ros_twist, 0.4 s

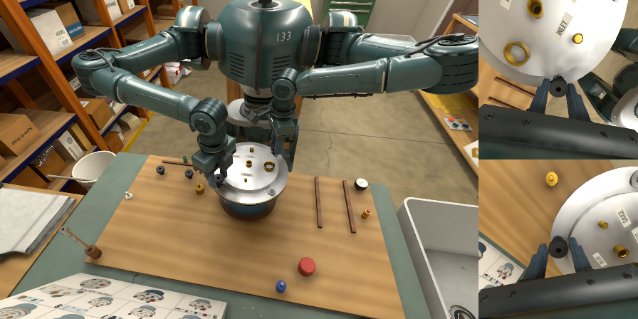R 412 -72 189, 0 1 -100, -88 47 1, 36. L 265 79 191, 0 0 -100, -95 -30 0, 29. Base. Camera 774 51 676, -67 -12 -74, -16 99 -1

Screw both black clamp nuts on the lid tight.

right_twist: {linear: {x: 0.000, y: 0.001, z: 0.000}, angular: {x: -0.01, y: 0.01, z: -0.75}}
right_gripper: {position: 0.024}
left_twist: {linear: {x: 0.000, y: 0.000, z: 0.000}, angular: {x: 0.00, y: 0.00, z: 0.76}}
left_gripper: {position: 0.039}
cmd_vel: {linear: {x: 0.000, y: 0.000}, angular: {z: 0.000}}
